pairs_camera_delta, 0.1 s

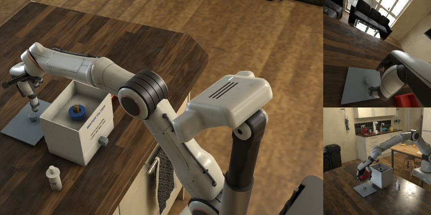R -465 -28 1651, -1 71 71, -60 -57 56, 43, tips 21 22 177, 21 111 178, 8 62 105, -14 57 94, -31 56 85. Base. Camera 1279, 0 -70 -71

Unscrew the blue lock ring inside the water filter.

position x=+13 y=-19 z=-27 rotation rx=+0.2 ry=+12.0 rz=+11.3 thumb thumb_x=+0 thumb_y=+0 thumb_z=+0 index index_x=+0 index_y=+0 index_z=+0 middle middle_x=+0 middle_y=+0 middle_z=+0 ring ring_x=+0 ring_y=+0 ring_z=+0 little little_x=+0 little_y=+0 little_z=-1 | base forward=+0 left=+0 turn_left=+0.0
